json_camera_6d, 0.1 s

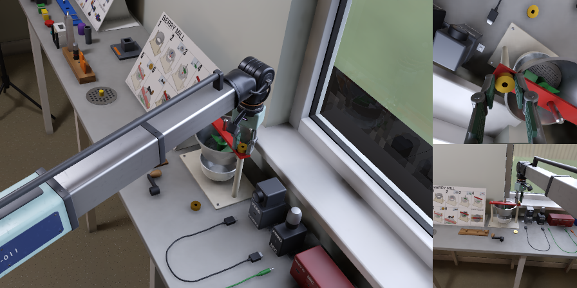R 72 4 1358, -10 75 65, -89 -36 28, 28. Camera 1089, 9 -75 -65
{"arm": {"position": [0.072, 0.004, 1.358], "rotation": [-0.448, 0.551, -0.703, -0.889, -0.360, 0.285], "gripper": 0.028}}

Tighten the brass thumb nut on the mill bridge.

{"arm": {"position": [0.072, 0.005, 1.358], "rotation": [-0.031, 0.652, -0.758, -0.995, -0.092, -0.039], "gripper": 0.042}}
